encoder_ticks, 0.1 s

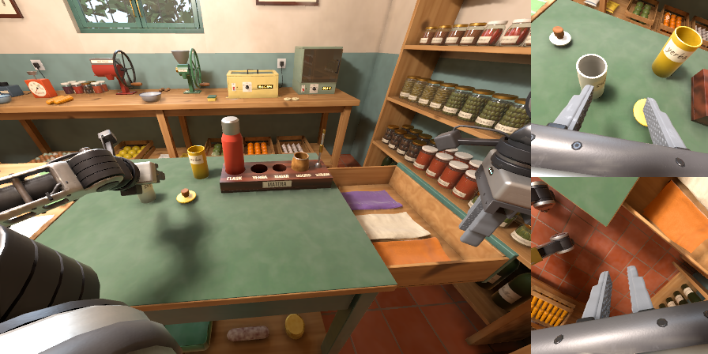R joints 114 24 -107 85 112 -87 -32, 481 -97 982, 0 -2 -100, 100 -2 0, 22. L joints 104 128 -108 133 33 -64 -114, 286 580 924, 52 59 -61, 75 -66 0, 66. Torso joints 344. Base. Head 35 34. Camera 112 51 1236, 67 48 -57, 58 -81 0
3340,2317,833,3011,3317,1062,1684,22,3230,3501,819,3560,2419,1325,756,66,344,0,0,2048,2452,2440

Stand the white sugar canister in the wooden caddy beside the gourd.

3340,2317,833,3012,3317,1062,1684,22,3206,3536,836,3526,2438,1367,728,66,344,0,0,2048,2452,2440
